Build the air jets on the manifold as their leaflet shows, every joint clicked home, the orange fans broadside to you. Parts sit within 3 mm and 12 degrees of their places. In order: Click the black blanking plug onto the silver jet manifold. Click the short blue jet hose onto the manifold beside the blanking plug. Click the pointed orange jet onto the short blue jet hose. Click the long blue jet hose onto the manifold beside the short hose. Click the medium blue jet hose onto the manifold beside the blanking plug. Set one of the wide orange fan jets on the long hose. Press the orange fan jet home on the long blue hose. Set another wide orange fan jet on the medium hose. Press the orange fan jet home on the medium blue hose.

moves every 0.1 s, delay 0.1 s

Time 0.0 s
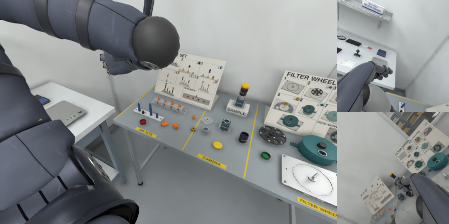C540 R583573279437503577577506563096t515488623i521606624m504606625r487607622l472604602e567633180 L474539358510552585599500488096t515512623i521394624m504394625r487393622l472396602e421496310 E546540

hold
R500497500 L500497500
R500490500e501491500 L500490500e500491500
R500482500e500482500 L500482500e500482500
R500478499e500478500 L500478499e500478500
R500479499e500479500 L500479499e500479500
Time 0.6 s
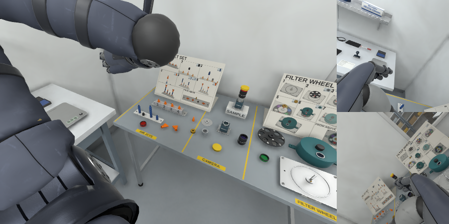C540 R583573279437503577577505563096t515488623i521606624m504606625r487607622l472604602e568634181 L474539358510552585599500488096t515512623i521394624m504394625r487393622l472396602e420497310 E546540

R500483500e497480498 L500483500e501480501
R500491501e497488498 L500491500e501488502
Le500497501
R500500500
hold
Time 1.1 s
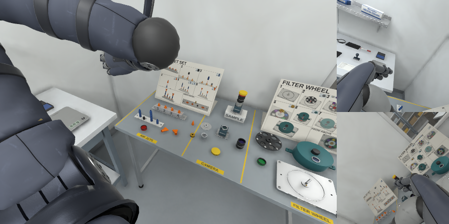C540 R583574279437503577577506563096t515488623i521606624m504606625r487607622l472604602e567633180 L474540358510552585599500488096t515512623i521394624m504394625r487393622l472396602e421496310 E546540

L500499500
hold
B500500503
B500500511
B500500521
B500500531
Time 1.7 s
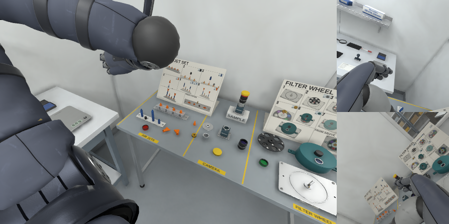C540 R583573279437503577577506563096t515488623i521606624m504606625r487607622l472604602e567633180 L474539358510552585599500488096t515512623i521394624m504394625r487393622l472396602e421496311 E546540

L498500500 B500500540
R499500501 B500500549
B500500556
L499500500 B500500562
B500500568
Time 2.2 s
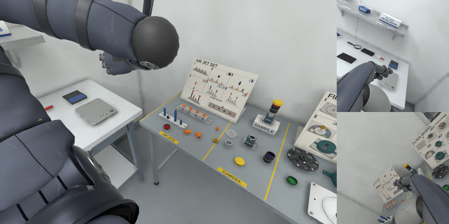C540 R583573279437503577577506563096t515488623i521606624m504606625r487607622l472604602e567633179 L474539358510552585599500488096t515512623i521394624m504394625r487393622l472396602e423496312 E546540

R499499500 B500500573
B500500576
B500500577
B500500578
R500500500 B500500578
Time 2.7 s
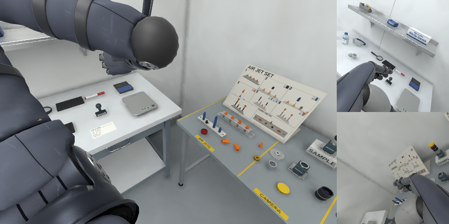C540 R583573279437503577577506563096t515488623i521606624m504606625r487607622l472604602e566633178 L474539358510552585599500488096t515512623i521394624m504394625r487393622l472396602e423496312 E546540

B500500577
B500500574
B500500569
R500500499 B500500563
B500500557
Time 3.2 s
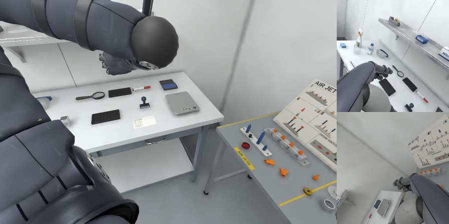C540 R583573279437503577577505563096t515488623i521606624m504606625r487607622l472604602e567633179 L474539358510552585599500488096t515512623i521394624m504394625r487393622l472396602e422496312 E546540

B500500550
B500500542
R501500499 B500500533
L501500500 B500500523
B500500513
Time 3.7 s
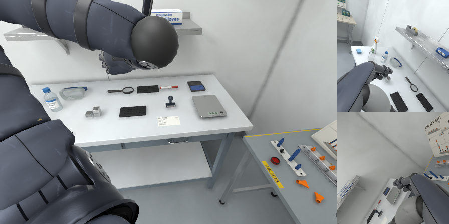C540 R583573279437503577577505563096t515488623i521606624m504606625r487607622l472604602e567633180 L474539358510552585599500488096t515512623i521394624m504394625r487393622l472396602e421496311 E546540

R501500499 L502499500 B501500504
B507500494
B518500484
B529499474
L506502504 B539499466
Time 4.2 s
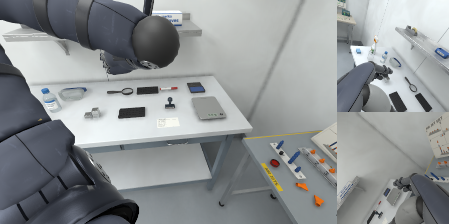C540 R583573279437503577577505563096t515488623i521606624m504606625r487607622l472604602e568633181 L475539358510552585599500488096t515512623i521394624m504394625r487393622l472396602e420496310 E546540

R505502503 B548498460
B555498453
R502501499 B559497449
L502500500 B563497446
B565497445
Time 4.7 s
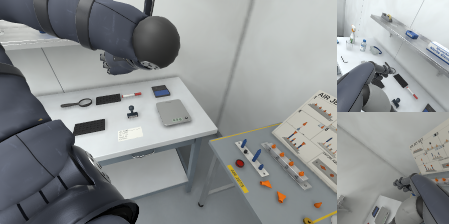C540 R583573278437503577577505563096t515488623i521606624m504606625r487607622l472604602e566633179 L475539358510552585599500488096t515512623i521394624m504394625r487393622l472396602e417496306 E546540

B565497445
B562497447
L500499498 B557497451
B551497456
B544498464
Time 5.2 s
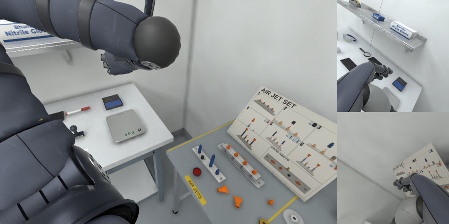C540 R583574278437503577577506563096t515488623i521606624m504606625r487607622l472604602e566632179 L475540358510553584599500488096t515512623i521394624m504394625r487393622l472396602e417495306 E546540

B535499473
L497499498 B524499481
B513499488
R496498498 L495499496
L495499496
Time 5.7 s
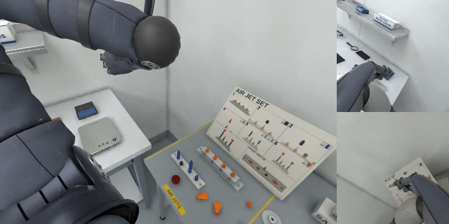C540 R583574278437503577577506563096t515488623i521606624m504606625r487607622l472604602e567632179 L475540358510553585599500488096t515512623i521394624m504394625r487393622l472396602e420495309 E546540

hold
hold
hold
hold
hold
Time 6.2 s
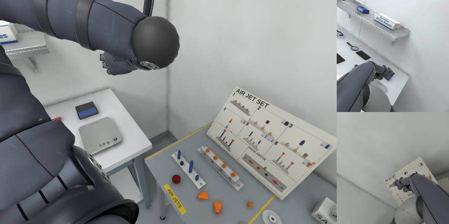C540 R583573279437503577577506563096t515488623i521606624m504606625r487607622l472604602e567633180 L474540358510552585599500488096t515512623i521394624m504394625r487393622l472396602e420496310 E546540

hold
hold
hold
B500500500 E493503
E470514
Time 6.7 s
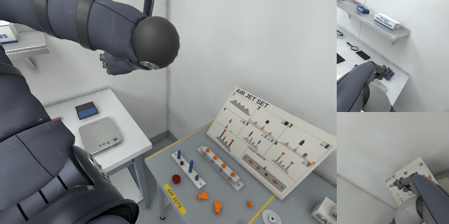C540 R583573279437503577577506563096t515488623i521606624m504606625r487607622l472604602e568633180 L474539358510552585599500488096t515512623i521394624m504394625r487393622l472396602e421496310 E546540

E439529
E412542
E402546
E413541
E443527
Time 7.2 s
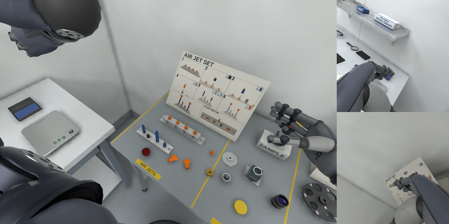C550 R559570308413503548548505587096t515488623i521606624m504606625r487607622l472604602e581629211 L428536341478552582597500526096t515512623i521394624m504394625r487393622l472396602e396492277 E524550

hold
hold
hold
hold
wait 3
Li499500500m500505500r500501500
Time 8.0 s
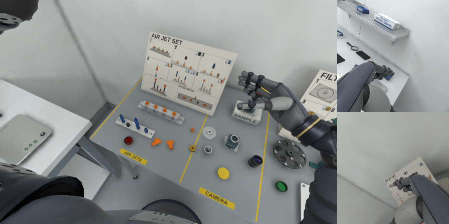C554 R547568317406503535535506593096t515488623i521606624m504606625r487607622l472604602e583628224 L413534331466552578592500540096t515512623i521394624m504394625r487393622l472396602e390491263 E516554

Li497500500m500529496r500518501l500505503
Li495500500m501554477r501547490l503533506
Li495500500m502553460r502563461l507560489
Lm502532455r502545449l507558460
Lr501519457l502531454
Lm500501489l501506469
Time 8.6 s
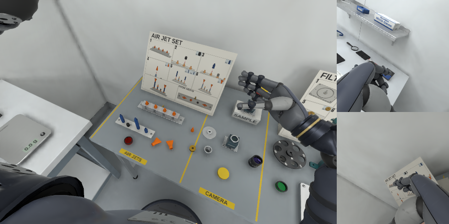C554 R547568317406503535535506593096t515488623i521606624m504606625r487607622l472604602e583628224 L413534331466552578592500540073t515512623i516395624m506454588r489458587l478455592e390491263 E516554

Lm500501496r501500493l501499491
Ll501500498
L500501500l501500498
L501504500498500498500r500500499
L501509499496500496500e499501500
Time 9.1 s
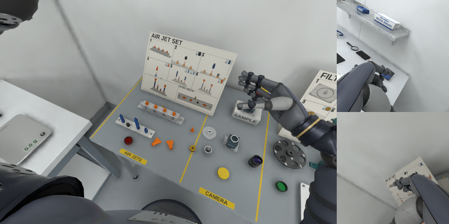C554 R547568317406503535535505593096t515488623i521606624m504606625r487607622l472604602e583628224 L413535331466552578592500540072t515512623i515395624m506457574r490460567l479461562e390491263 E516554

L502515498494501494500e499501499
L504520497492501492500e498502500
L505524496490501490500e497504501
L508528495488501487500e496505501
L511532493487501484500e495505501
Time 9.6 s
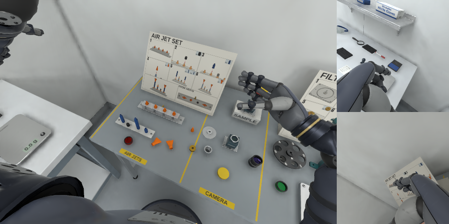C554 R547568317406503535535506593096t515488623i521606624m504606625r487607622l472604602e583628224 L415544329475566571592493539072t515512623i515395624m506457574r490460566l479461560e389492263 E516554

L515535490486501481500e494506501
L519536486485500479500e494506501
L524535484484499476500e494507501
L530533482484499473500e493509501
L535530481485497471500e492509501
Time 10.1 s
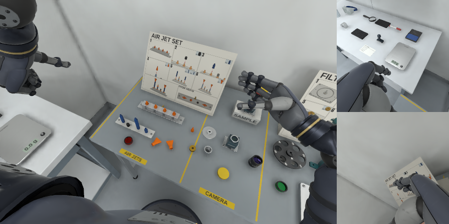C554 R547568317406503535535505593096t515488623i521606624m504606625r487607622l472604602e583628224 L426565322504587550585471544072t515512623i515395624m506457574r490460566l479461560e387495264 E516554

L540524481485495469500e492510501
L545517482485493466500e492511502
L548509486486491465500e491512502
L549501491488488464500e491512502
L548494498489484463500e490513501
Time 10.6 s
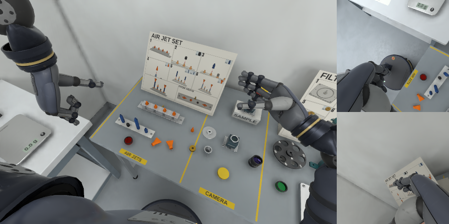C554 R547568317406503535535505593096t515488623i521606624m504606625r487607622l472604602e583628224 L451576312552580530551443564072t515512623i515395624m506457574r490460566l479461560e383499265 E516554

L545486507489480464500e490514502
L539481516489477465500e491515503
L530479526490473466500e491515502
L519479536490469469500e490516501
L508483543489467473500e491516502
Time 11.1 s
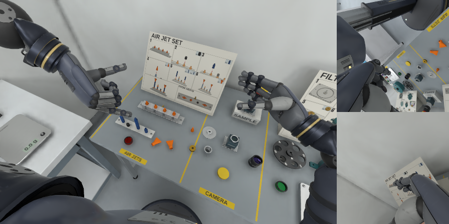C554 R547568317406503535535505593096t515488623i521606624m504606625r487607622l472604602e582628224 L475567318579541546480447582072t515512623i515395624m506457574r490460566l479461560e378506266 E516554

L496490547488465476500e492516502
L485499550486463480500e492516502
L475510548484462485500e492516502
L467521543482463489500e493515502
L461529535481464492500e493515501
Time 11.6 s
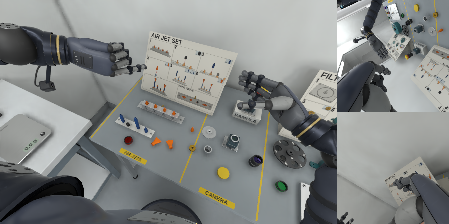C554 R547568317406503535535506593096t515488623i521606624m504606625r487607622l472604602e583628224 L469564345547531583416486552072t515512623i515395624m506457574r490460566l479461560e375514268 E516554

L459535525480467496500
L461539515479471499500
L465539507479475501500e494513501
L469536499480480502500e495514500
L475531493481485503500e495512499
